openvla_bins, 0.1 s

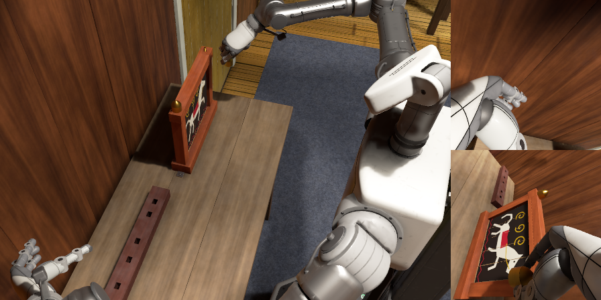R 8 -309 1569, -36 33 87, -69 53 -49, 13, tips 15 30 134, 16 69 135, 7 48 67, -11 46 60. L -327 190 898, 24 -43 87, 95 -8 -31, 104, tips 9 10 133, 25 -112 135, 7 -113 135, -11 -113 131. Base. Camera 1305, 0 -63 -78

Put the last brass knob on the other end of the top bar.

116 116 120 130 133 134 0 127 128 128 128 128 128 128 128 128 128 128 128 128 128 128 128 128 128 255 128 128 128 128 128 128 128 128 128 128 128 128 128 128 128
